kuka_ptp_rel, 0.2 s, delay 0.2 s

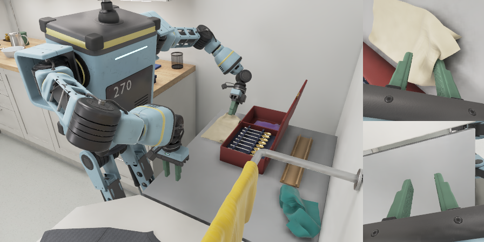R joints 102 28 -120 120 76 -64 5, 327 -109 101, 1 0 -100, -100 0 -1, 34. L joints 65 81 -98 75 142 -65 -34, 304 503 43, -1 -65 -76, 0 76 -65, 34. Torso joints 510. Base. Camera 747 -718 750, -45 73 -50, 86 51 -2

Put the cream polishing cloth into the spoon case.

L: PTP_REL {A1 0.01, A2 -0.11, A3 0.35, A4 -1.68, A5 0.20, A6 -1.45, A7 -0.76}
